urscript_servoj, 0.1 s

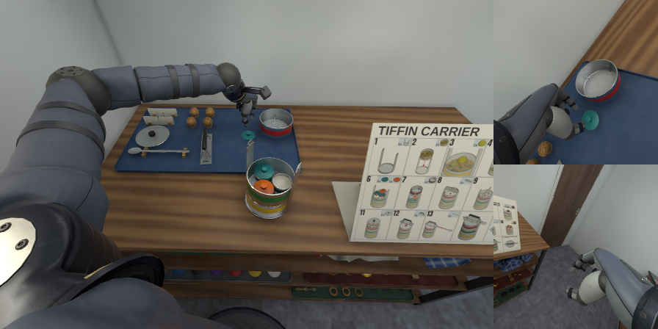R joints -43 48 113 129 86 -101 21, 208 -550 323, 35 -1 -94, 80 -52 30, 26, tips 15 26 124, 24 67 125, 6 67 125, -10 40 66, -21 39 59. L joints 91 55 -100 86 65 -52 47, 653 337 86, 0 0 -100, -100 -8 0, 13, tips 15 -27 124, 15 -66 126, 7 -43 74, -10 -40 66, -21 -39 60. Torso joints 625. Head 30 49. Camera 118 39 544, 57 33 -75, 50 -87 0
servoj([-0.7418, 0.8407, 1.9745, 2.2499, 1.4959, -1.7662, 0.3696]) # right
rq_move(186) # right
set_thumb([0.015, 0.026, 0.124]) # right
set_index([0.024, 0.067, 0.125]) # right
set_middle([0.006, 0.067, 0.125]) # right
set_ring([-0.010, 0.040, 0.066]) # right
set_little([-0.021, 0.039, 0.059]) # right
servoj([1.5817, 0.9600, -1.7495, 1.5040, 1.1293, -0.9079, 0.8195]) # left
rq_move(221) # left
set_thumb([0.015, -0.027, 0.124]) # left
set_index([0.015, -0.066, 0.126]) # left
set_middle([0.007, -0.043, 0.074]) # left
set_ring([-0.010, -0.040, 0.066]) # left
set_little([-0.021, -0.039, 0.060]) # left
set_torso([0.625])
set_head([0.5198, 0.8486])

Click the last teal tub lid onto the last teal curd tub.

servoj([-0.7419, 0.8413, 1.9760, 2.2486, 1.4966, -1.7672, 0.3693]) # right
set_thumb([0.015, 0.025, 0.124]) # right
set_index([0.024, 0.066, 0.125]) # right
set_middle([0.006, 0.067, 0.126]) # right
servoj([1.5416, 0.9419, -1.7573, 1.4707, 1.0953, -0.8753, 0.8566]) # left
set_thumb([0.014, -0.027, 0.124]) # left
set_index([0.015, -0.065, 0.125]) # left
set_ring([-0.010, -0.040, 0.065]) # left
